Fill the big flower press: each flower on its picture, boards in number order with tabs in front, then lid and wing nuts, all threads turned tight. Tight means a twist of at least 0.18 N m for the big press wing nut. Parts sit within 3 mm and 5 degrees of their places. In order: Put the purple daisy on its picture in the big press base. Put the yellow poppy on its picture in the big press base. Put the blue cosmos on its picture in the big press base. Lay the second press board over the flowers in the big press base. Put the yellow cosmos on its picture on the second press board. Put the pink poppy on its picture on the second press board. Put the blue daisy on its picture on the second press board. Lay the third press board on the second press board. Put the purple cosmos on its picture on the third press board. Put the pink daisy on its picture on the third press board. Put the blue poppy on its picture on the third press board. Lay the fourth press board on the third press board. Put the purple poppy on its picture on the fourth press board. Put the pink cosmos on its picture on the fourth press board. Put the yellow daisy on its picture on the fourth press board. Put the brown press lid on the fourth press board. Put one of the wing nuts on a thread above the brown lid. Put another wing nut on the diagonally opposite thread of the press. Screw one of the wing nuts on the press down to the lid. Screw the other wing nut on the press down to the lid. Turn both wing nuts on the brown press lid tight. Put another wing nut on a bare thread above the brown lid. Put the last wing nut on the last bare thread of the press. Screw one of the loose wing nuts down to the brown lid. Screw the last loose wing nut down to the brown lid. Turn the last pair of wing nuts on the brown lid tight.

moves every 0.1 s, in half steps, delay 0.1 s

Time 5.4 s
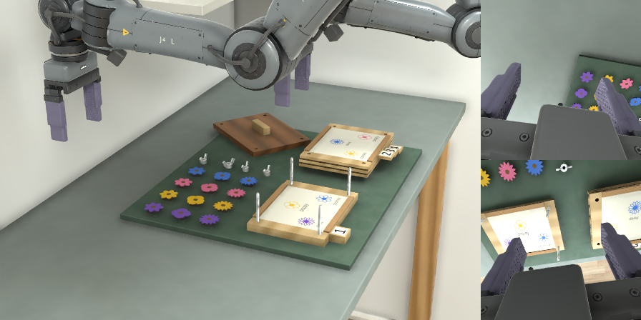C524 R520635625500600500541500591094e607604636 L422635584500600500541500591094e504588545

hold
R507504504502500504500 L518504492502500504500
R519512511505500510500 L544508480503500508500
R537520516506500511500 L572516470505500510500
R542522518505500510500 L584516465505500512500
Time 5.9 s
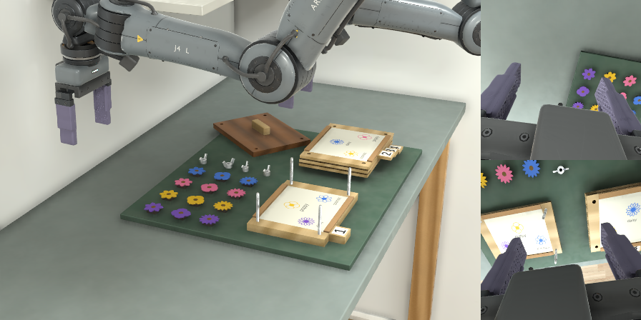C524 R524637627494600503541499591094e614603641 L431636580495600502541500591094e515595540

R545524521502500507500 L588516460505500512500
R550526522 L589516459503500508500
R550526522498500499500 L588516460503500505500
R548526521497500495500 L590516461503500505500
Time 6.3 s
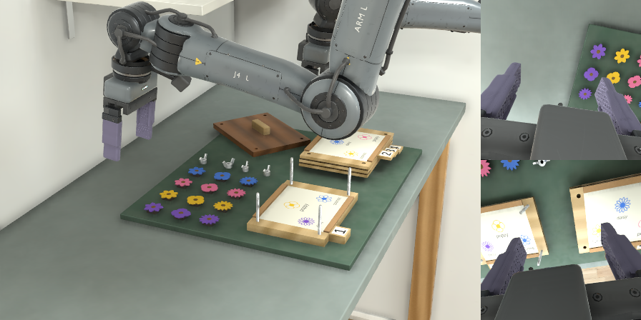C524 R534642631492600504541500591094e625600644 L449639572488599505541500591094e532602531

R544522517495500490500 L591516463
R538518512495500488500 L594516465
R522510506498500490500 L595516474
R509504502 L598514482498500496500
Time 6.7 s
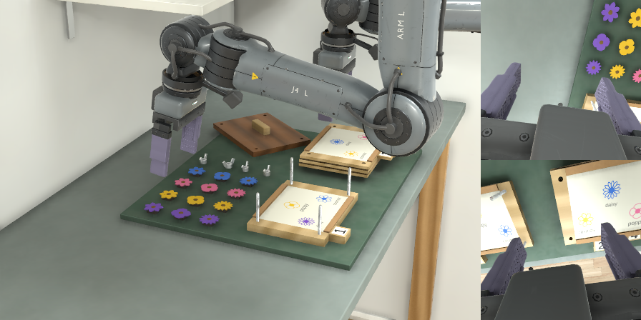C524 R543646635499600500541500591094e633597637 L469643564485599506541500591094e553604520

L600512492498500493500
L601512500497500492500
L603510510495500490500
L600508516495500490500
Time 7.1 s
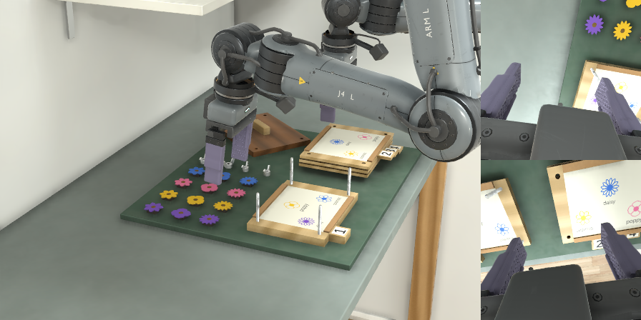C524 R543647635500600500541500591094e634597637 L495645563491600504541500591094e568599503

L592508516495500488500
L580506514495500485500
L552504511496500489500
L520502504
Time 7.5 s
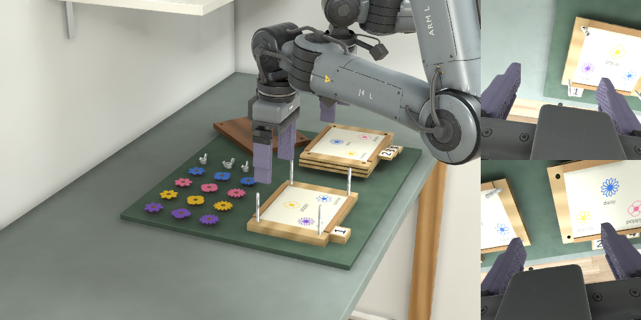C524 R543647635500600500541500591094e634597637 L512647566499600500541500591094e569597496

hold
hold
hold
B498495500
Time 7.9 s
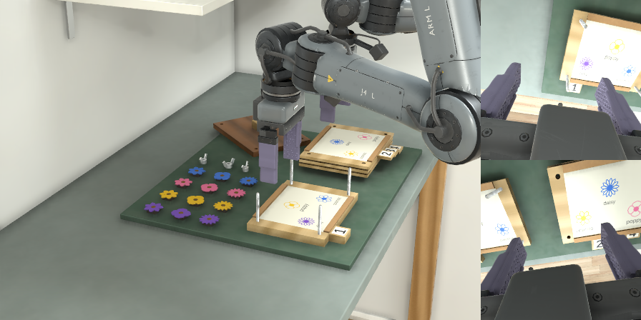C524 R543647635500600500541500591094e634597637 L512647566500600500541500591094e570597496

B493485499
B489475498
B489475498
B493485499
